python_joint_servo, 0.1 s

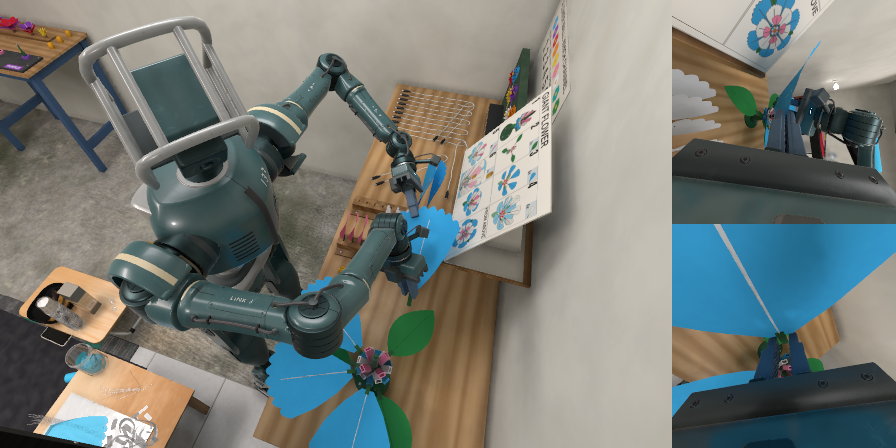R joints 97 -6 -107 84 -104 83 15, 469 75 1024, 38 -16 -91, 89 -19 41, 15. L joints 83 93 -104 120 -11 28 -38, 419 251 1104, 51 -82 -27, -30 -47 83, 2. Torso joints 487. Base. Camera 492 -365 1877, -26 53 -81, 92 40 -3
right.servo_j([1.698, -0.100, -1.865, 1.464, -1.811, 1.443, 0.260])
right.gripper.move(0.015)
left.servo_j([1.456, 1.618, -1.813, 2.087, -0.189, 0.497, -0.665])
left.gripper.move(0.002)
torso.move(0.487)
base.move(0.000, 0.000, 0.000)

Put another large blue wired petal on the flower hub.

right.gripper.move(0.000)
left.servo_j([1.456, 1.618, -1.813, 2.088, -0.188, 0.497, -0.665])
left.gripper.move(0.000)
